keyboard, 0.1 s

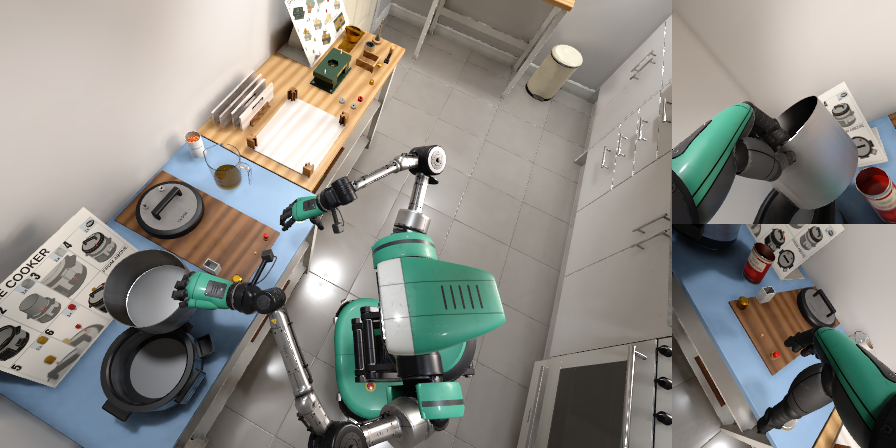R 23 1002 498, 0 100 0, -100 0 -5, 96, tips 15 -12 123, 21 106 124, 4 106 125, -13 107 122, -28 104 102. L -240 848 244, -59 80 10, 79 60 -13, 0, tips 17 -41 123, 21 -56 125, 6 -52 126, -13 -57 121, -27 -49 109. Base. Camera 1986, 11 88 45, 99 -13 0

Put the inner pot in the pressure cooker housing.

L> a7 f2 s25 q6
